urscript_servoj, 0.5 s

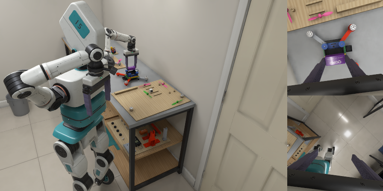R joints 155 42 -113 106 -39 102 -121, 318 -193 403, 0 0 -100, 0 -100 0, 128. L joints 57 134 -101 69 -54 67 -110, -58 755 112, 0 0 -100, -59 -81 0, 71. Torso joints 395. Base. Camera 881 -875 1020, -37 75 -54, 89 46 3
servoj([2.7117, 0.7404, -1.9694, 1.8507, -0.6881, 1.7736, -2.1101]) # right
rq_move(0) # right
servoj([0.9910, 2.3318, -1.7681, 1.2122, -0.9399, 1.1720, -1.9176]) # left
rq_move(113) # left
set_torso([0.395])
set_base([0.000, 0.000, 0.0000])

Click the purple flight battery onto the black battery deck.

servoj([1.0059, 2.3337, -1.7684, 1.2548, -0.9599, 1.1508, -1.8787]) # left
rq_move(133) # left
set_base([0.000, 0.000, -0.0003])
